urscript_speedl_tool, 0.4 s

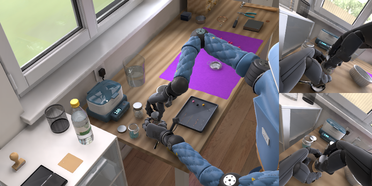R -23 1026 992, -6 99 -8, -84 -1 54, 30, tips 33 24 125, 26 72 125, 6 70 124, -13 56 121. L -25 1067 986, 13 44 89, 99 0 -14, 43, tips 13 -18 123, 26 -77 125, 6 -78 125, -14 -43 57. Camera 1847, -6 66 74, 100 10 0

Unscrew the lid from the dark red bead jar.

speedl(in_tool([-0.006, 0.000, -0.004, -0.04, 0.02, 0.27]), a=5) # right
rq_move(214) # right
set_thumb([0.000, 0.000, 0.000]) # right
set_index([0.000, 0.000, 0.000]) # right
set_middle([0.000, 0.000, 0.000]) # right
set_ring([0.000, 0.000, 0.000]) # right
speedl(in_tool([0.000, 0.000, 0.000, 0.00, 0.00, 0.00]), a=5) # left
rq_move(179) # left
set_thumb([0.004, 0.001, 0.001]) # left
set_index([0.000, 0.000, 0.000]) # left
set_middle([0.000, 0.003, 0.000]) # left
set_ring([0.000, 0.000, 0.000]) # left
